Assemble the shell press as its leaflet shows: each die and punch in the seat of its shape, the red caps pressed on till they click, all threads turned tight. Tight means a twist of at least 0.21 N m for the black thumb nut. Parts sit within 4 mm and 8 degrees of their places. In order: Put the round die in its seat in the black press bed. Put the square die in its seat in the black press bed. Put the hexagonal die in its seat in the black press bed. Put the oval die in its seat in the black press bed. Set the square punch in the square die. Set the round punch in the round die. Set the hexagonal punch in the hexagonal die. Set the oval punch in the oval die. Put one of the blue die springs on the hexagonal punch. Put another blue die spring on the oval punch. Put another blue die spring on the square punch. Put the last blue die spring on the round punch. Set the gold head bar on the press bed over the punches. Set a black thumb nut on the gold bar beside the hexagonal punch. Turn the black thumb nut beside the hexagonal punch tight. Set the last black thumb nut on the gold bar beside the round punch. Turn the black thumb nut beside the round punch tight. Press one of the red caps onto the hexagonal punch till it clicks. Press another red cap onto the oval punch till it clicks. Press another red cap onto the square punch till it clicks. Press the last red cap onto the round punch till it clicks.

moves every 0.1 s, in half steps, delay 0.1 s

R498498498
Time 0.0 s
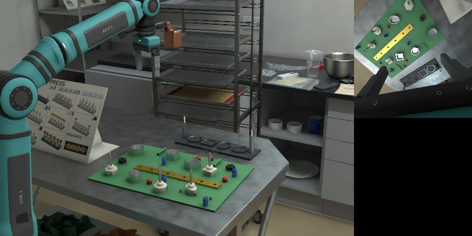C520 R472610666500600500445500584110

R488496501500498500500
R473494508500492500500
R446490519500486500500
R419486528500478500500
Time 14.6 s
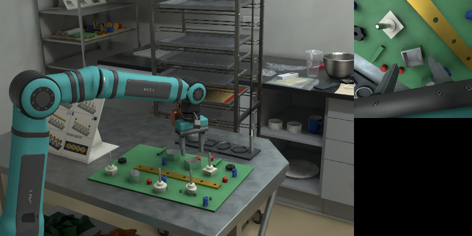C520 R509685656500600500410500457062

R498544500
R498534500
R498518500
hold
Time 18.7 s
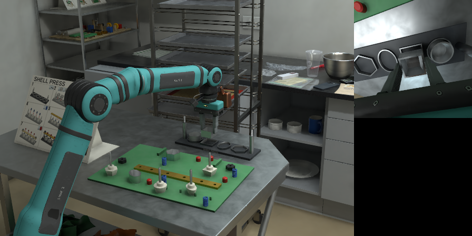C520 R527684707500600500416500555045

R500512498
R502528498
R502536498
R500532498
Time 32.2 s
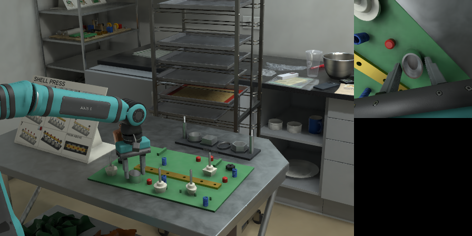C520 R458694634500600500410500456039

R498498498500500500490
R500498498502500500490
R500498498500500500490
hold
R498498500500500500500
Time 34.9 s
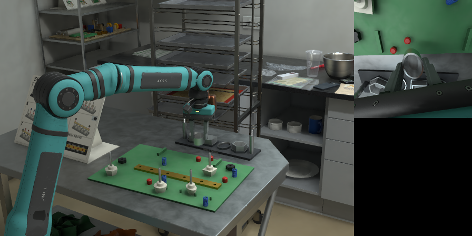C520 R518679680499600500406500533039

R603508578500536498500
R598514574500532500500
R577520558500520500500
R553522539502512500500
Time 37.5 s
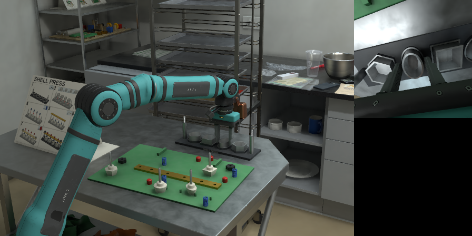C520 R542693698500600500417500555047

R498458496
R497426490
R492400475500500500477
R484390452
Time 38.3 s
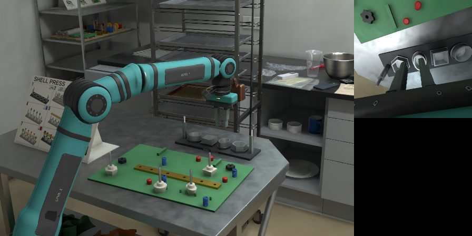C520 R538669685500600500417500555024

R458480373
R458492371
R458496371
R460500374
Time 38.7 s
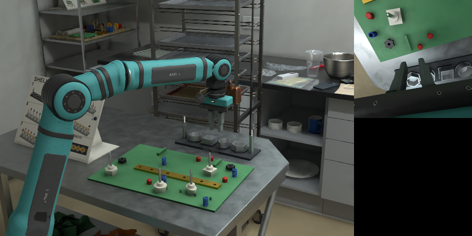C520 R530666660500600500417500555024

R461504380
R469508403
R477510429
R485508462
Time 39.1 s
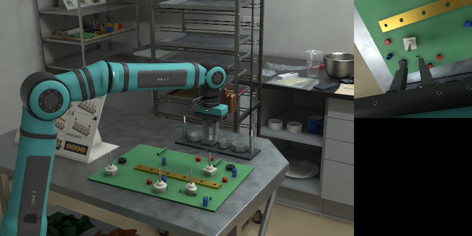C520 R524667643500600500417500555024

hold
R496500496
hold
hold
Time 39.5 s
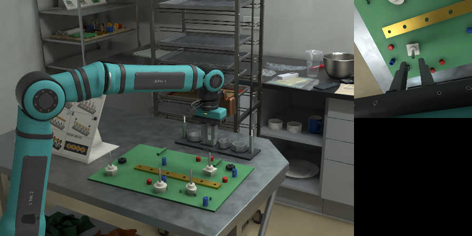C520 R523668640500600500417500555024

R498514500500498500500
R500534502
R500554502
R500562502
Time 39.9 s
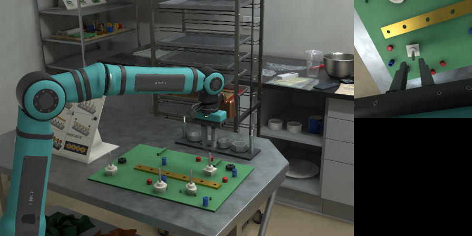C520 R524673641500600500416500554024

R498556500
R498542498
R498522498
hold
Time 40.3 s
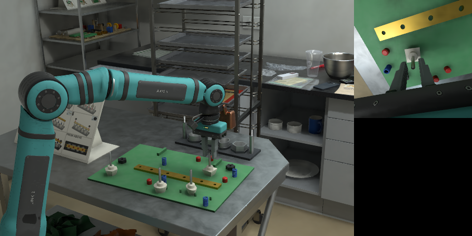C520 R524681641500600500416500554024

R498500500
R498498500500500498476
hold
hold
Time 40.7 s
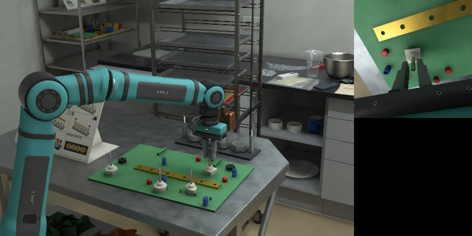C520 R524682641500600500416500554007

hold
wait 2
R498478500
R498458504
R500434524500498500500
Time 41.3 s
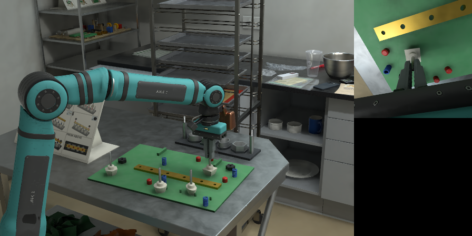C520 R524681641500600500416500554007

R501422552
R502430585500496502500
R504446609
R504466623500496500500
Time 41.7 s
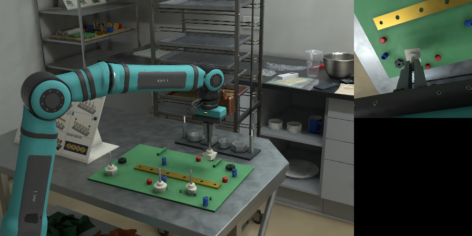C520 R524668653500600500415500553007

R506480629500496500500
R504488629502494500500
R504494629502494500500
R504498629
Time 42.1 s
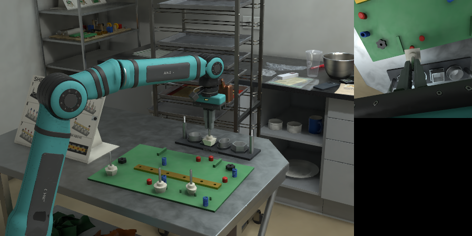C520 R526665676500600500414500550007

R504500631500496500500
R506504627500496500500
R505506619
R503510597502496500500
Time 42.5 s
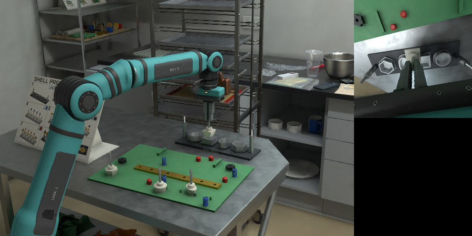C520 R527666695500600499413500549007

R502510568
R501506536
R501502514
R500498502
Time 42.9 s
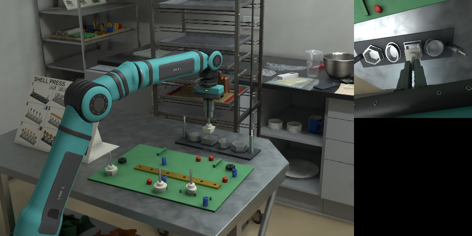C520 R527668707500600500412500547007

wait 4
R498496496
hold
R500496496
hold
hold
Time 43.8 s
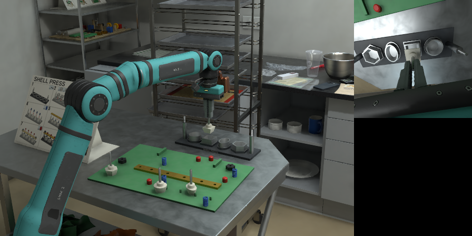C520 R527668707500600500412500547007

hold
R498512498
R500524500
R500532500
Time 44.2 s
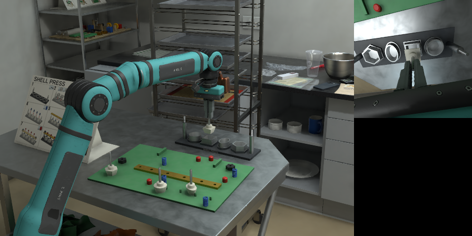C520 R527670707500600500412500547007

R500530500
R500528498
R498526498
R498526498
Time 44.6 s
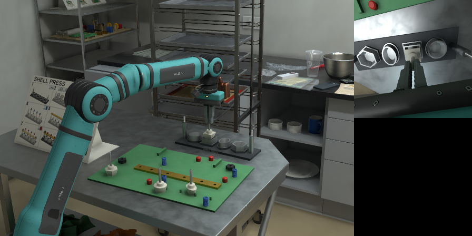C520 R528675707500600500412500547007

R498522498
R500514498
hold
hold
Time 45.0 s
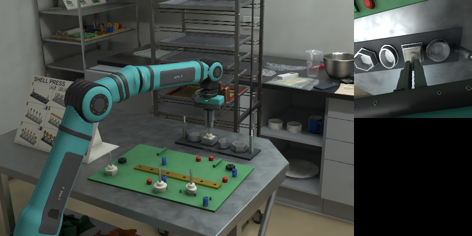C520 R528679707500600500412500547007

hold
R498498498500498500510
R498498498500498500508
hold
hold
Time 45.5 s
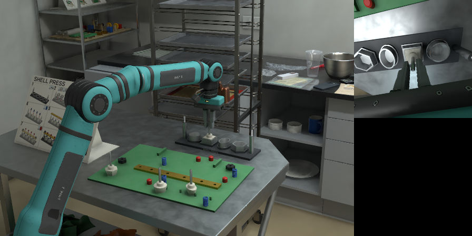C520 R528679707500600500411500547015

R500486498
R500468498
R493444485
R481422462500502500500
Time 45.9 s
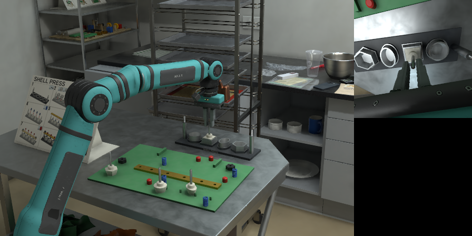C520 R528677707499600500411500546015

R466418433
R453434403500504500500
R446458386500504500509
R441476378500504500500
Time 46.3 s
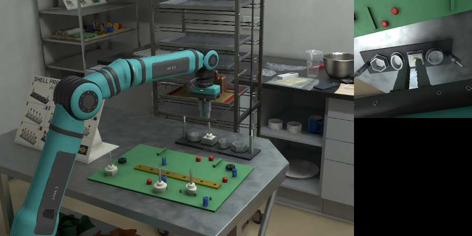C520 R522665696500600500412500548015

R439486376
R438492374500504500500
R438494374
R438496374500504500500
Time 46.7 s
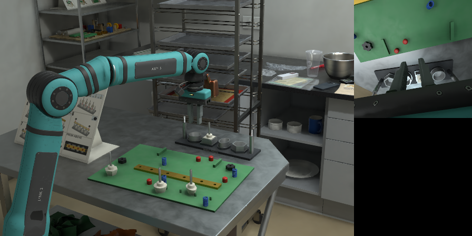C520 R511662674500600500413500550024

R438498374498504500500
R438498374498504500500
R438498374500504500500
R437496376500504500500
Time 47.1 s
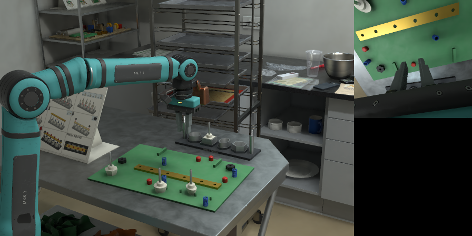C520 R499663650500600500415500552024

R437498376
R437500376498504500500
R437506376
R439512378498504500500
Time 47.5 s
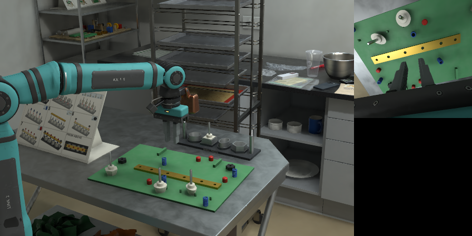C520 R490663631500600500416500554024

R448520397
R461526424
R476524454
R488516479
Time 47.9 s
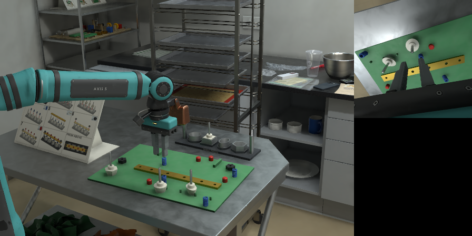C520 R481667614500600500416500555024

R495506491500500500500
hold
hold
hold
hold
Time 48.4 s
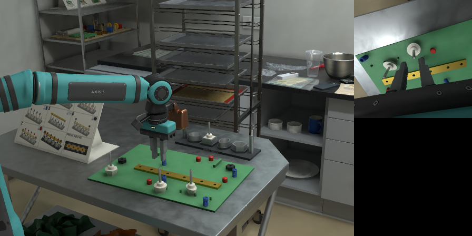C520 R481668613500600500416500555024

hold
R498498502
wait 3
R498514502
R496532502
R496554502
